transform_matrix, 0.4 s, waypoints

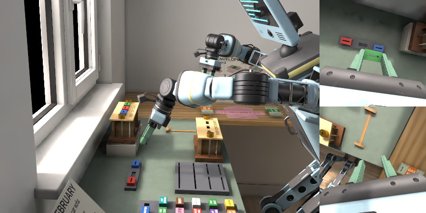R 425 -337 221, 17 12 -98, 57 -82 0, 44. L 678 226 136, 46 0 -89, 0 -100 0, 43. Base. Camera 572 1526 634, 4 -96 -28, -100 -5 2
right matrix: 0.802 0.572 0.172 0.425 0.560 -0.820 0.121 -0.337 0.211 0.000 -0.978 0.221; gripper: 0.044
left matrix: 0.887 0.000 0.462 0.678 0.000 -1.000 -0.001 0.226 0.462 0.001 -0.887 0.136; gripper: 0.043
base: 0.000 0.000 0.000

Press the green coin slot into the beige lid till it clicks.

right matrix: 0.802 0.572 0.173 0.425 0.559 -0.820 0.121 -0.337 0.211 0.000 -0.977 0.222
left matrix: 0.889 -0.001 0.457 0.583 0.000 -1.000 -0.002 0.115 0.457 0.002 -0.889 0.165; gripper: 0.033
